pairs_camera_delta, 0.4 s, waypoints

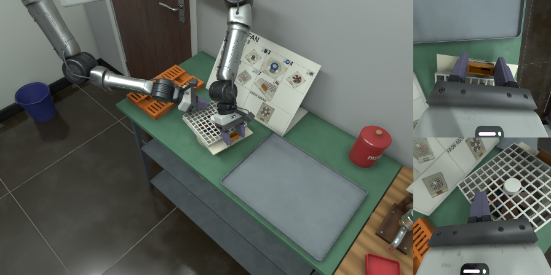R -7 -128 1191, 88 25 39, 6 77 -63, 0. L 99 -3 1095, 25 87 43, -83 42 -37, 51. Base. Camera 958, 0 -63 -77

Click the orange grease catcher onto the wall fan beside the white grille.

R: position x=-2 y=+2 z=+3 rotation rx=+0.1 ry=-0.4 rz=+0.3 | L: position x=-1 y=+6 z=+8 rotation rx=+0.0 ry=+0.1 rz=+0.0 grip=-6 | base forward=+0 left=+0 turn_left=+0.0
